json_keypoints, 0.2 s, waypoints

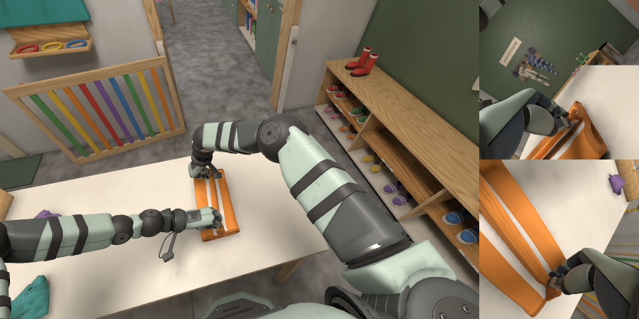R 578 -18 38, 18 -44 -88, 11 90 -43, 0, tips 12 33 105, 17 43 106, 4 44 106, -10 39 102. L 385 -17 40, 2 -46 -89, -1 89 -46, 0, tips 12 -32 105, 18 -43 106, 2 -41 105, -11 -39 102. Base. Head -15 52. Camera 128 -18 693, 59 -16 -79, -26 -97 0
{"right": {"points": [556.4, 35.3, 143.5, 576.8, -26.8, 42.4, 579.0, -8.9, 33.8], "thumb": [12.3, 32.5, 105.1], "index": [17.4, 43.3, 105.8], "middle": [3.7, 43.7, 105.8], "ring": [-10.1, 38.7, 102.4]}, "left": {"points": [381.8, 38.1, 147.0, 384.5, -7.9, 35.8, 384.8, -25.7, 45.0], "thumb": [11.9, -31.8, 104.8], "index": [18.1, -43.3, 105.9], "middle": [2.0, -41.4, 105.2], "ring": [-11.0, -38.7, 102.0]}, "base": [0.0, 0.0, 0.000], "head": [-0.261, 0.907]}

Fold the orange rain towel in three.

{"right": {"points": [557.0, 33.7, 142.9, 577.4, -28.5, 41.8, 579.6, -10.5, 33.2], "thumb": [16.2, 64.3, 88.4], "index": [16.0, 24.5, 96.9], "middle": [4.1, 34.6, 100.9], "ring": [-10.0, 39.0, 102.4]}, "left": {"points": [381.4, 37.1, 147.4, 384.1, -9.0, 36.2, 384.3, -26.7, 45.4], "thumb": [17.0, -62.3, 89.0], "index": [15.5, -23.4, 96.6], "middle": [4.2, -32.6, 100.2], "ring": [-10.9, -38.4, 101.9]}}
